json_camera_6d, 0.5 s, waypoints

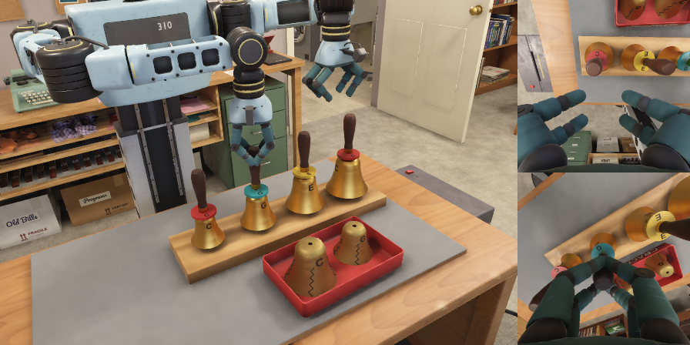R -9 -35 832, 6 86 50, 100 -5 -4, 0, tips 20 -3 129, 19 6 130, -19 4 130, -19 -5 130. L 174 -171 920, 6 87 49, -88 28 -38, 41, tips 19 28 113, 19 -29 113, -19 -28 112, -19 28 113. Base. Camera 599, -6 -87 -49
{"right": {"position": [-0.009, -0.035, 0.832], "rotation": [0.012, -0.503, 0.864, 0.998, -0.048, -0.042], "gripper": 0.000, "thumb": [0.020, -0.003, 0.129], "index": [0.019, 0.006, 0.130], "middle": [-0.019, 0.004, 0.130], "ring": [-0.019, -0.005, 0.130]}, "left": {"position": [0.174, -0.171, 0.920], "rotation": [0.463, 0.409, -0.786, -0.884, 0.277, -0.377], "gripper": 0.041, "thumb": [0.019, 0.028, 0.113], "index": [0.019, -0.029, 0.113], "middle": [-0.019, -0.028, 0.112], "ring": [-0.019, 0.028, 0.113]}, "base": [0.000, 0.000, 0.000]}

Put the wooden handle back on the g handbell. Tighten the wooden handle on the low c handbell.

{"right": {"position": [-0.010, -0.034, 0.834], "rotation": [0.012, -0.502, 0.865, 0.998, -0.047, -0.042], "gripper": 0.000, "thumb": [0.019, 0.026, 0.107], "index": [0.019, -0.036, 0.091], "middle": [-0.019, -0.037, 0.091], "ring": [-0.019, 0.037, 0.091]}, "left": {"position": [0.174, -0.171, 0.920], "rotation": [0.463, 0.409, -0.786, -0.884, 0.277, -0.377], "gripper": 0.041, "thumb": [0.019, 0.029, 0.113], "index": [0.019, -0.029, 0.113], "middle": [-0.019, -0.029, 0.113], "ring": [-0.019, 0.029, 0.113]}, "base": [0.000, 0.000, 0.000]}
